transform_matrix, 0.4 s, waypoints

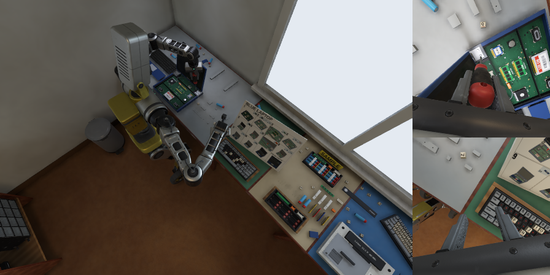R 304 -356 173, 16 20 -97, 76 -65 0, 48. L 444 89 192, -2 -1 -100, -80 60 1, 32. Base. Camera -53 -726 1268, 23 34 -91, 79 -61 -2
right matrix: 0.626 0.763 0.163 0.304 0.736 -0.646 0.199 -0.356 0.257 -0.005 -0.966 0.173; gripper: 0.048
left matrix: -0.603 -0.797 -0.016 0.444 -0.797 0.604 -0.012 0.089 0.020 0.006 -1.000 0.192; gripper: 0.032
base: 0.000 0.000 0.000

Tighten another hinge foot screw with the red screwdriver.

right matrix: 0.626 0.763 0.163 0.304 0.736 -0.646 0.200 -0.356 0.257 -0.005 -0.966 0.173
left matrix: 0.203 -0.979 -0.004 0.445 -0.979 -0.203 -0.016 0.088 0.015 0.007 -1.000 0.193; gripper: 0.029
